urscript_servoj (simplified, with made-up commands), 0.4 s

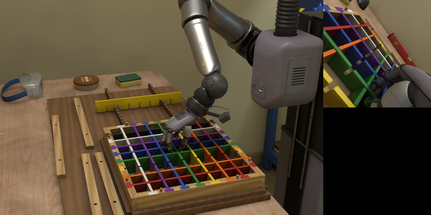R joints 128 -4 57 111 -106 -61 118, 427 127 62, 7 -3 -100, 100 4 7, 10, tips 13 28 104, 19 51 105, 6 51 106, -8 30 53. Torso joints 759. Base. Camera 753 1100 636, -26 -88 -40, -96 28 0
servoj([2.2426, -0.0724, 0.9924, 1.9417, -1.8508, -1.0580, 2.0575])
rq_move(223)
set_thumb([0.013, 0.028, 0.104])
set_index([0.019, 0.051, 0.105])
set_middle([0.006, 0.051, 0.106])
set_ring([-0.008, 0.030, 0.053])
set_torso([0.759])
set_base([0.000, 0.000, 0.0000])

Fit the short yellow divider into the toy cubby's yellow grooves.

servoj([2.2916, -0.0168, 1.0226, 1.9626, -1.7932, -1.0519, 1.9773])
rq_move(218)
set_index([0.020, 0.052, 0.105])
set_middle([0.006, 0.052, 0.106])
set_ring([-0.008, 0.033, 0.055])
